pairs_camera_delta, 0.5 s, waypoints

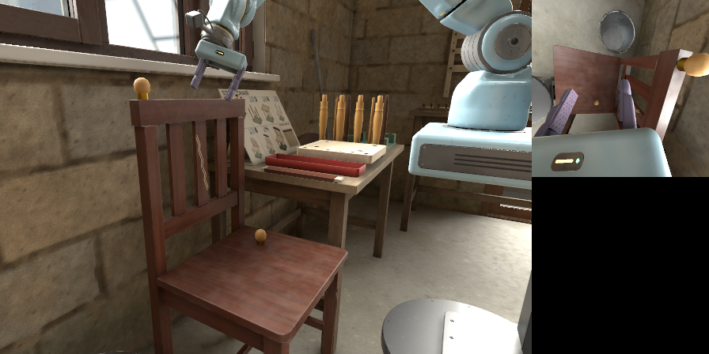R -143 -197 672, -37 92 -11, -93 -36 8, 66. Camera 892, 1 -97 -25

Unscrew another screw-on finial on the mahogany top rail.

position x=-102 y=-56 z=+1 rotation rx=+10.8 ry=+17.8 rz=+7.2
